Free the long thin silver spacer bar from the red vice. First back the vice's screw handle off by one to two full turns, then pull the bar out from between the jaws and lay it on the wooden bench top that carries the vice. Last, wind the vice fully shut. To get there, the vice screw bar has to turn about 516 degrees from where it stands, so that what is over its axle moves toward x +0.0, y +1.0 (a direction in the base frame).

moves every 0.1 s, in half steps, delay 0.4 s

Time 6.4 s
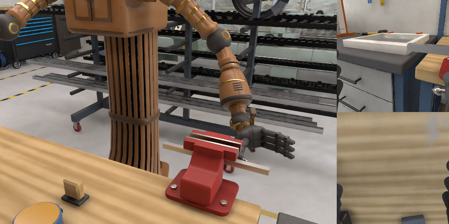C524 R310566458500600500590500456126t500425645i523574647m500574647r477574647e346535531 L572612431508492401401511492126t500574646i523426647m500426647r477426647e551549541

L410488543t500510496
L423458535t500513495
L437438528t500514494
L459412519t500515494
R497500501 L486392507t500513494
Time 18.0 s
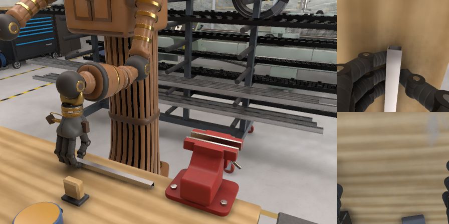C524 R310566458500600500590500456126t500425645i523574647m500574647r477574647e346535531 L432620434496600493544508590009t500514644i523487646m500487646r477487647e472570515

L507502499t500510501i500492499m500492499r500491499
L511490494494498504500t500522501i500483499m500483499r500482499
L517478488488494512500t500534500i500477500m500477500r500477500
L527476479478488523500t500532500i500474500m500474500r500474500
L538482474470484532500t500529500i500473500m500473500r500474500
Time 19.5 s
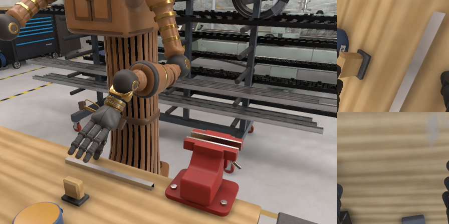C524 R310566458500600500590500456126t500425645i523574647m500574647r477574647e346535531 L446609426455574450503557582126t500574646i523426647m500426647r477426647e514571530

L555462519490486542500
L561466517491484540500
L570468514492482538500
L577470513494480537500
L586474513494478537500
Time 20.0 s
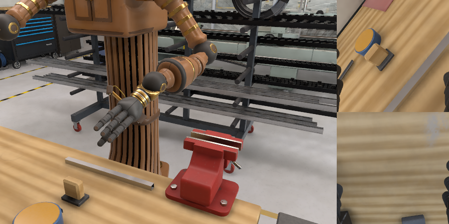C524 R310566458500600500590500456126t500425645i523574647m500574647r477574647e346535531 L457597430440545435469562572126t500576645i523426647m500426647r477426647e540559538

L594478512493476534500
L601482509492474532500
L609488508491472529500
L614494510492470527500
L618500512493468525500
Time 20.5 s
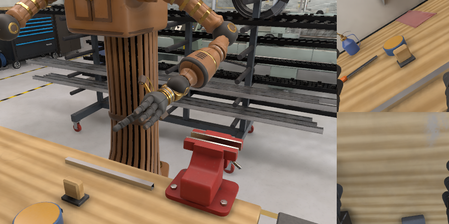C524 R310566458500600500590500456126t500425645i523574647m500574647r477574647e346535531 L477588433440519422437549561126t500575645i523426647m500426647r477426647e558540541

L618508516494466524500
L620514521494466519500
L620520526494466517500
L619524528495464515500
L615528532496462514500
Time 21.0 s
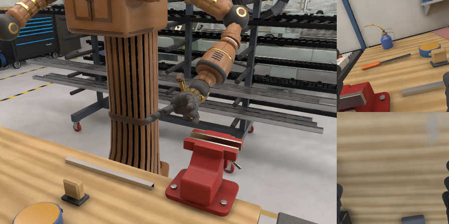C524 R310566458500600500590500456126t500425645i523574647m500574647r477574647e346535531 L506584436459501409413531539126t500575645i523426647m500426647r477426647e567526541

L610532534498462510500
L591534526499466508500
L567530513499470508500
L534522493499480506500
L510514478501488503500
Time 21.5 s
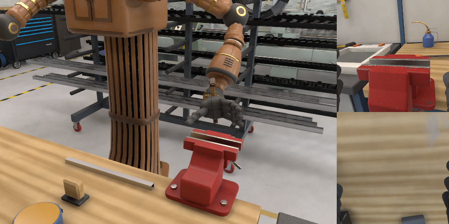C524 R310566458500600500590500456126t500425645i523574647m500574647r477574647e346535531 L538589442490492401402518509126t500575645i523426647m500426647r477426647e567526548

L499506484
R503498503 L501500498
R503498499 L503498503
R502498495 L504500502
hold
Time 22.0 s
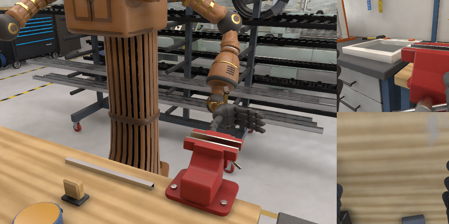C524 R310566458500600500590500455126t500425645i523574647m500574647r477574647e346536531 L553596443512492401402512487126t500575645i523426647m500426647r477426647e562534552

L497502503
R498498504 L475514511
R498500504 L454534519
R497502501 L452568520
L461598513t500504499
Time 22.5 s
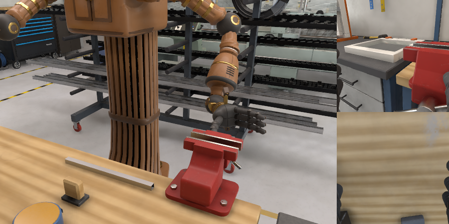C524 R311566458500600500590500456126t500425645i523574647m500574647r477574647e346535531 L554597443514492401402512485126t500575645i523426647m500426647r477426647e562535552

R499500497 L490602498t500506498
L524590485t500507498
L546580477t500504498
L567556469t500502499
L592524458t500499500
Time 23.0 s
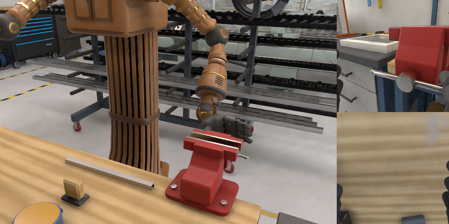C524 R310566459500600500590500456126t500425645i523574647m500574647r477574647e346535531 L545610447514491401402511485126t500571647i523426647m500426647r477426647e549550559

R501498503 L603490452t500497501
L598436454t500493503
R502498501 L576394464t500490505
L530386487t500487506
R504496506 L488398508t500487506
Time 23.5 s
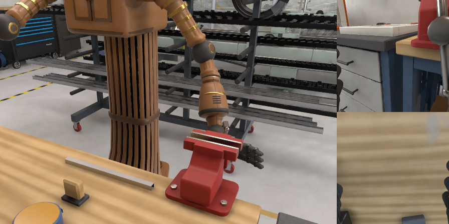C524 R310566458500600500590500456126t500425645i523574647m500574647r477574647e346535531 L558627439513492401402511486126t500583641i523426647m500426647r477426647e537561544

R503498508 L468412523t500490504
R497498507 L429430531t500494502
R491502505 L382458541
L373506543t500505499
R493502501 L385556540t500514496
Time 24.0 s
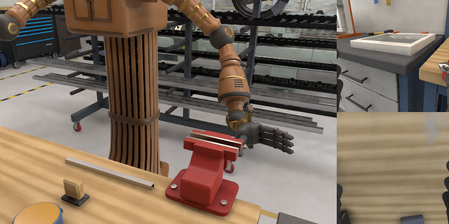C524 R311566457500600500590500456126t500425645i523574647m500574647r477574647e346535530 L572606433514493401402513485126t500575645i523426647m500426647r477426647e557543545

R494502499 L424588523t500519494
R498502495 L471604502t500523492
L507610490t500520492
L535592481t500515493
L559562472t500510495
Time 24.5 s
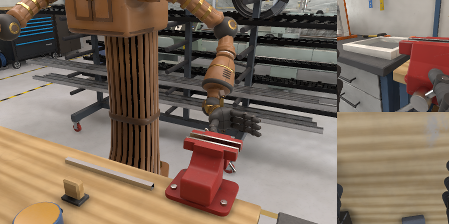C524 R310565459500600500590500456126t500425645i523574647m500574647r477574647e346536531 L548602445514492401402512485113t500557651i523426647m500426647r477426647e557542556

L571542469t500505497
L581516462t500501500
L597470452t500496503
L593430454t500491505
L559410472t500484509
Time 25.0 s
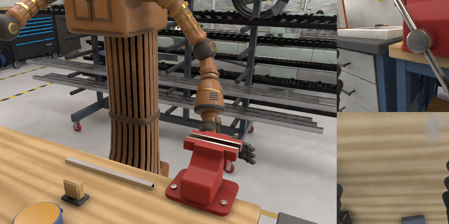C524 R310566458500600500590500456126t500425645i523574647m500574647r477574647e346535531 L551624441513491401402511486126t500584641i523426647m500426647r477426647e538560549

R505496504 L520404489t500482509
L497406503t500483508
L460412515t500486506
R497500501 L429424527t500490504
L406450538
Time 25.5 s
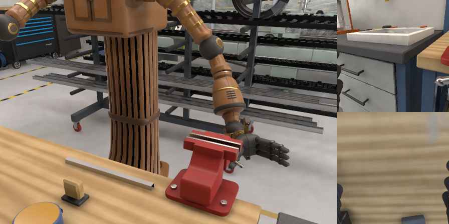C524 R310566458500600500590500456126t500425645i523574647m500574647r477574647e346535531 L571618432513492401402513486126t500589638i523426647m500426647r477426647e547553540

R497500501 L385494549t500501499
R496500505 L385544549t500507498
R494500508 L412594535t500515495
R497500503 L451618515t500521493
R501504492 L499608493t500523492
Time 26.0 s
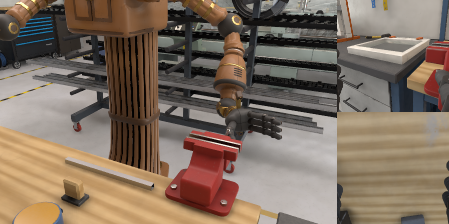C524 R311565457500600500590500456126t500425645i523574647m500574647r477574647e346535530 L561597437514493401402513485120t500564649i523426647m500426647r477426647e563534547

R506504487 L536584479t500518493
R509500491 L554568474t500512495
R506496496 L579542466
L609506453t500500499
L606456451t500494503
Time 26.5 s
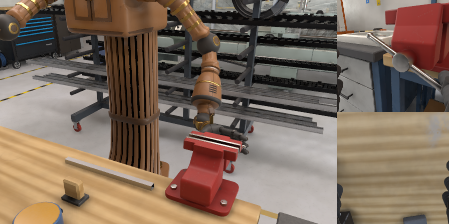C524 R309566460500600500590500456126t500425645i523574647m500574647r477574647e346536532 L544617443514491401402511485126t500573646i523426647m500426647r477426647e542557555

R499498502 L579412457t500488506
R502498501 L542394471t500485508
L499396493t500483508
R497498507 L466408511t500484508
L450420519t500487505
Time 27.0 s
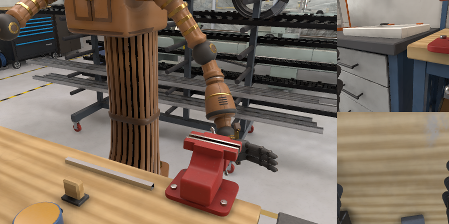C524 R310566458500600500590500456126t500425645i523574647m500574647r477574647e346535531 L566623433513492401402512486126t500591637i523426647m500426647r477426647e539559539

L417444533t500493503
L383478550t500498501
L385526551t500506499
L404570542t500513496
L441594524t500516495
